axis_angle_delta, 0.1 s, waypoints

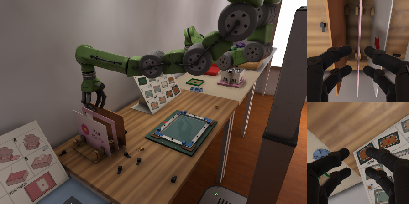R 517 -333 235, 12 -11 -99, 58 81 -2, 24, tips 18 -20 147, 18 20 147, -18 20 146, -18 -20 146. L 641 380 224, 0 -2 -100, 5 100 -2, 18, tips 18 17 146, 18 -17 146, -18 -17 146, -18 17 146. Base. Camera -106 913 668, 54 -72 -44, -81 -58 -3

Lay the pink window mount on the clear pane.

right position: 0.0 -0.1 0.0; rotation: 0.82 0.50 0.28 0.2; gripper: 2.4; thumb: 0.0 -0.1 0.0; index: 0.0 0.1 0.0; middle: 0.0 0.0 0.0; ring: 0.0 0.0 0.0
left position: -0.1 0.2 -2.4; rotation: -0.89 -0.02 -0.45 0.3; gripper: 1.8; thumb: 0.0 0.0 0.0; index: 0.0 0.0 0.0; middle: 0.0 0.0 0.0; ring: 0.0 0.0 0.0
base: 0.0 0.0 0.0
